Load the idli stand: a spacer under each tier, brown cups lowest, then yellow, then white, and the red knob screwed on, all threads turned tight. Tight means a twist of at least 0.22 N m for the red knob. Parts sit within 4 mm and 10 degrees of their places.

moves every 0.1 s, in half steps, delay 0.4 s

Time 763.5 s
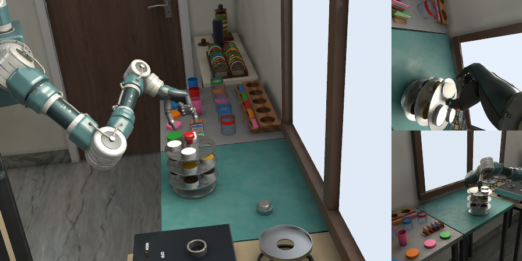C527 R474687625526580446590500544038t515511625i515583625m507544574r490540566l479539559e421671564

hold
R497502499i500499500
R499504498501498497500
R500508496502498495500
R501508493503498494500
R499510494503498494500
R500510496503498494500
R500510496503496492500
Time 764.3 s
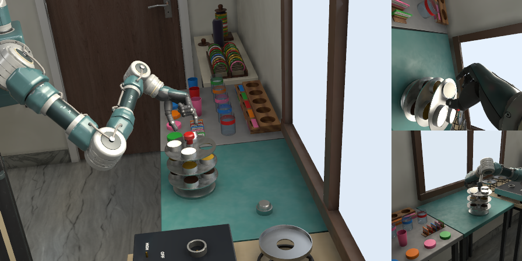C527 R475688625528580447590499545037t515511625i515583625m507544574r490540566l479539559e421671564

R502508495503496492500
R499510494503496494500
R500510496503498494500
R502508495
R502508495
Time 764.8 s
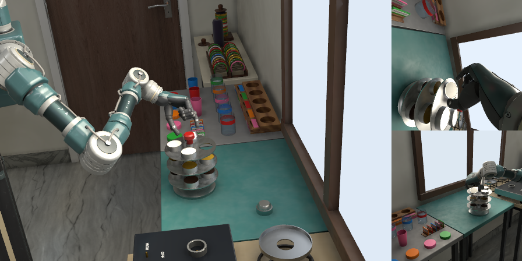C527 R476690623534579449588492547037t515511625i515582625m507544574r490540566l479539559e418672560

R502508495
R500508496
R499506498
R499504498
R499504498
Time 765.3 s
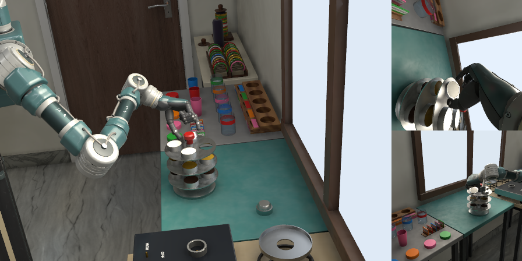C527 R477693622537579451587489547037t515511625i515582625m507544574r490540566l479539559e416672556

R499502498
hold
Ri500499500
Rt500504500i500495500
hold
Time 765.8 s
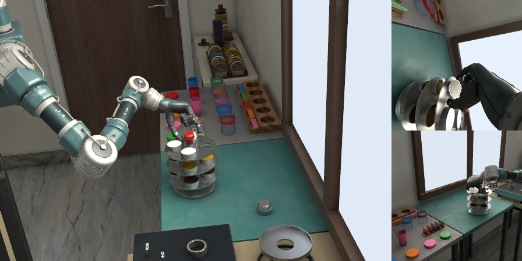C527 R477694621537579451587489547037t515511625i515582625m507544574r490540566l479539559e415672555

Rt500504500i500495500
Rt500504500i500495500
Rt500504500i500495500
Rt500504500i500501500
Rt500502500i500497500
Rt500506499i501492499m500500499r500500498l500500499
R498500501t500510498i501487498m500500497r500500497l500500497
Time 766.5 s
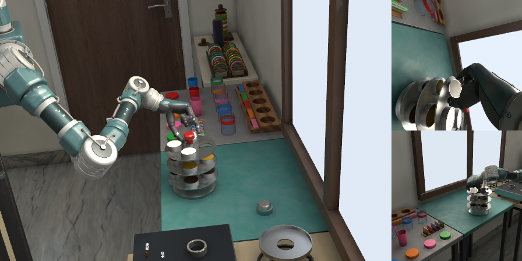C527 R477694621537579451587489547030t515515625i515577625m507544574r490540566l479539559e415672555

Rt500511498i501487498l501500497
Rt500512498i501487498m500500497r500500497
Rm500500497r500500497l501501498
Rm500500497l500500498
Rt501511499m500500497r500500497l500500498
Rm500500497r500500497l500500498
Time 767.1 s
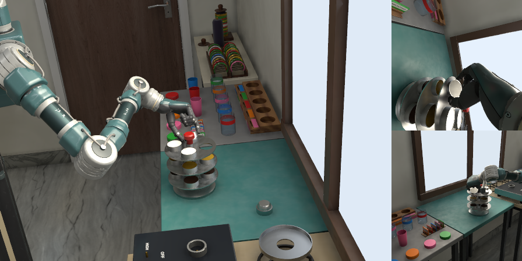C527 R477694621537579451587489547027t515517624i515575625m507544571r490540564l479539557e415672555

hold
Rm500500497r499501498l500501498
hold
hold
Rm500501499r500501498l500501499
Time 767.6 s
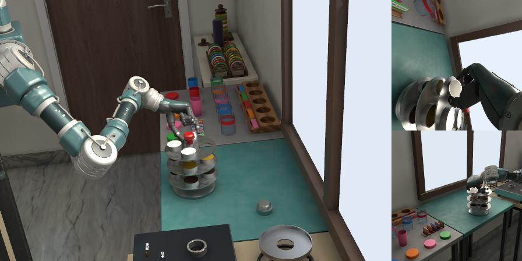C527 R477694621537579451587489547027t515517624i515575625m507544567r491540560l479540554e415672555

R497498499
hold
Rm500501499r500502499
hold
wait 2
R498494501
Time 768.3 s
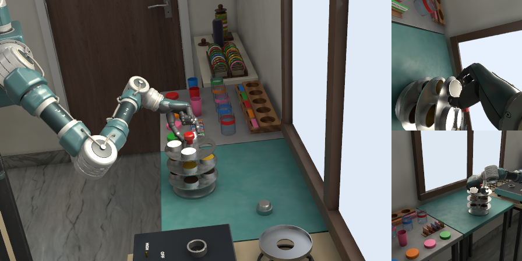C527 R477694621537579451587489547028t515517625i515575625m507545563r490541556l478541551e415672555

R497490504
R497488504503500501500
R499488503506502503500
R501488502512506510500
R500490500516508514500e506492499
R502492499520510517500
R503494496521510518500
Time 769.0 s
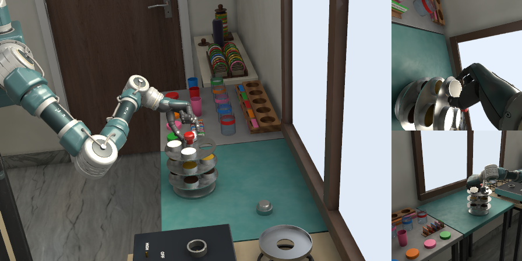C527 R477693621537579452587489547028t515517625i515575625m507545562r490543556l478541551e415672555

R503498496523510517500
R501500497523510517500
R502500495524510517500
R502500495522510516500
R501500493520510512500
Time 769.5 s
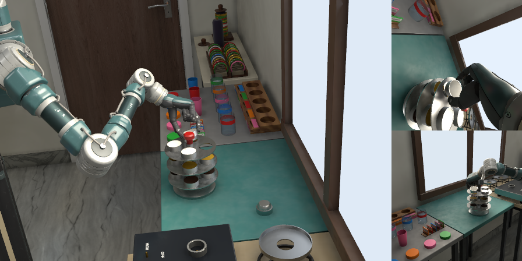C527 R478692621524589461591493540028t515517625i515575625m507545562r490543556l478541551e416671555

R500500496516508510500
R499498498510504506500
hold
hold
hold
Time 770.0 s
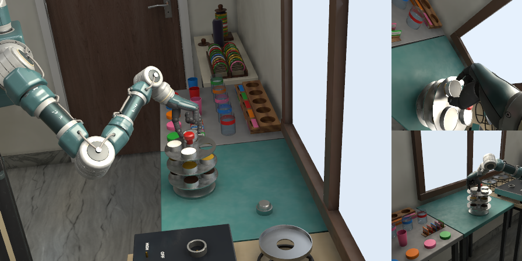C527 R478692620508597478595499531028t515517625i515575625m507545562r490543556l478541551e415672553

hold
Rt500512498
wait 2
R498500501
R496504502
R496508500
R496510500
R498508501
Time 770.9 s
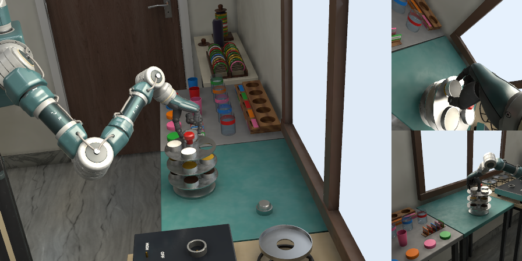C527 R478692620505598483596500529028t515517625i515575625m507545562r490543556l478541551e414672553

R496506502
hold
R496500502
Rt500508499i501492499
Rt500502500i500498500
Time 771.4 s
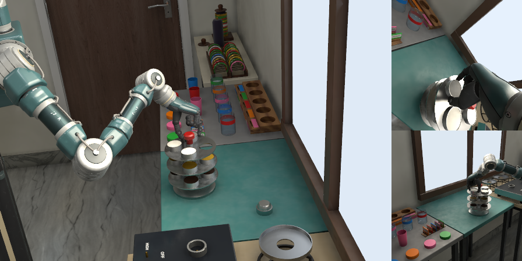C527 R478694619505598482596500529028t515517624i515575625m507545562r490543556l478541551e413673553

Rt500499500i500501500
Rt500499500i500501500
Rt500498500i500502500
Rt500497500i500502500
Rt500495500i500506500m500499503r500499502l500499502
Rt500496500m500498507r500497503l500499504
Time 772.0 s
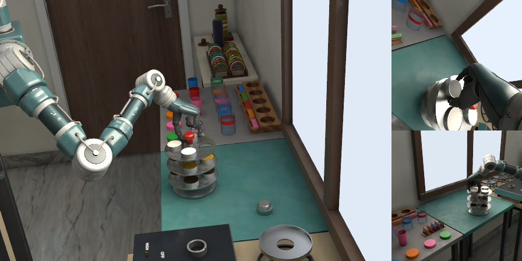C527 R478695620505598482596500529031t515515625i515577626m507545562r490543556l478541551e413673553

Rt500498500m500498507r500498506l500499503
Ri500501500m500499507r500499504l501499505
Rm500500505
Rr500500502l501499504
Rm500500502r500500502l500500502
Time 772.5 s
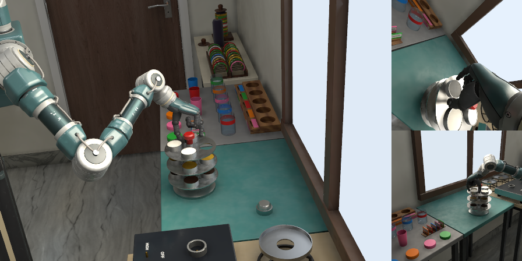C527 R478695620505598483596500529037t515511625i515582626m507544567r490541558l478540554e413673553

Rr500500502
Rr500500502l500500501
Rr500500502
Rr500500502
Ri500501500
R497490504
R497476504
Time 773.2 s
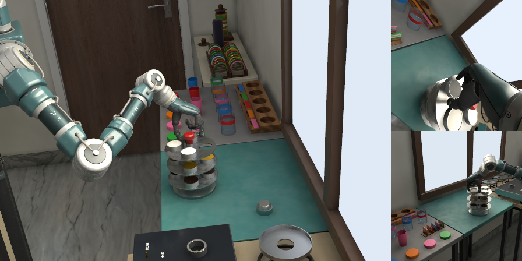C527 R478695620505598483596500529037t515510625i515583626m507543574r490540565l479539560e413673553

R503456505497498499500
R506440503495496498500
R518430500492490497500
R527428491491484496500
R540448472489478497500
R550474453490474494500
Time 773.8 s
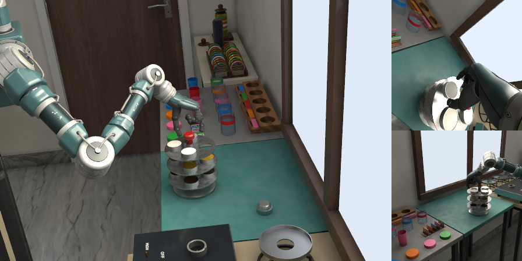C527 R479689620506598482595500530038t515510625i515584626m507543574r490540566l479539560e415672554

R560498434490468494500
R568508419487462493500
R573512412486460491500
R575514411487460489500
R569524416488460486500
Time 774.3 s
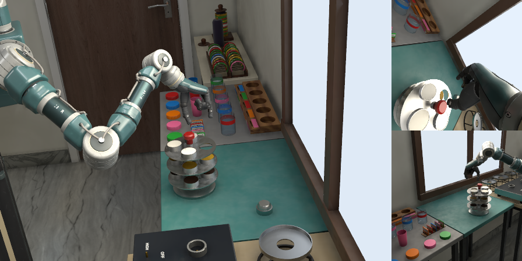C527 R489677613513596475589500546038t515510625i515584626m507543574r490540566l479539560e421664552

R561538423487460484500
R552558427485460481500
R551574430486462478500
R548584432485462476500
R545586436487462475500
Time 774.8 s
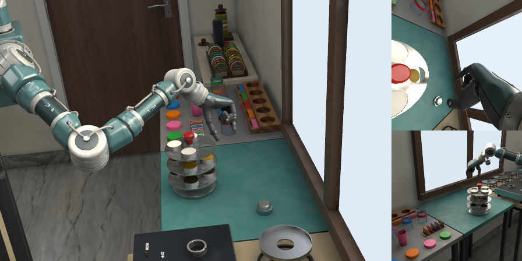C527 R507682592530591472568500573038t515510625i515584626m507543574r490540566l479539560e417656538

R536590447490468476500
R523598466491478478500
R512596485492486481500
R506588495493490486500
R504568498494494489500
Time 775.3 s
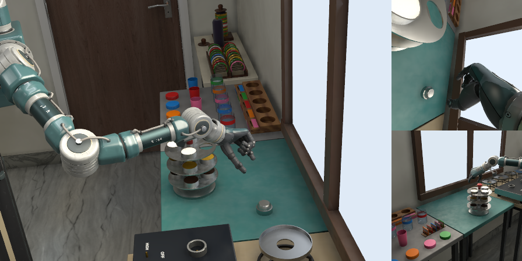C527 R521701574554580476541500591038t515510625i515584626m507543574r490540566l479539560e412656533

R500548500496496493500
R498524501
R496510502
R498502501499500498500
hold
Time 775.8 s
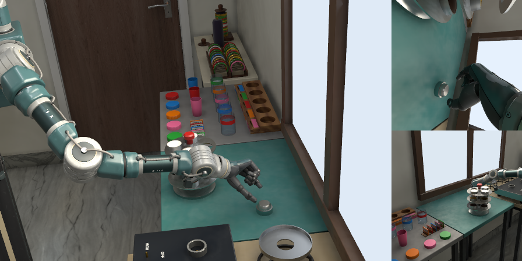C527 R525722571566572478532501595038t515510625i515584626m507543574r490540566l479539560e411664539

hold
hold
hold
hold
hold
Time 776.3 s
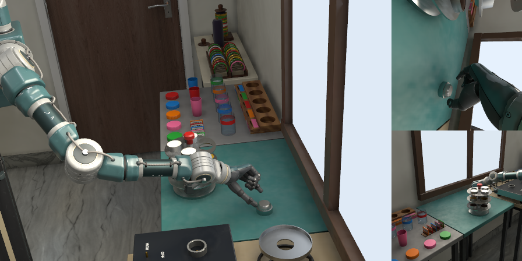C527 R525725570567571478531501595038t515510625i515584626m507543574r490540566l479539560e411667541

R495494503
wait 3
R498498501
R500502500
R501506502
R503508501
R503508501
R502508499
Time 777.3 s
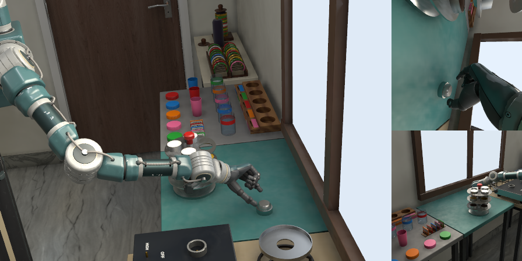C527 R525724570567571478531501595038t515510625i515584626m507543574r490540566l479539560e411666541

R502508499
R502506499502500499500
R502508499
R502508499
R504508498
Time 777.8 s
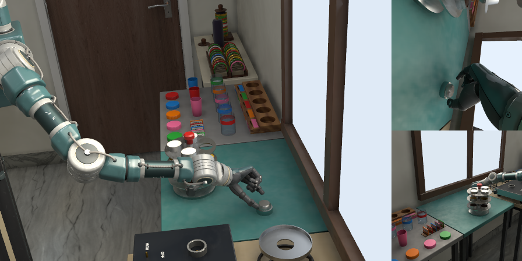C527 R526727570567571478531501595038t515510625i515584626m507543574r490540566l479539560e412668544

R503506501
R500508500
R502506499
R501506497
R503504501
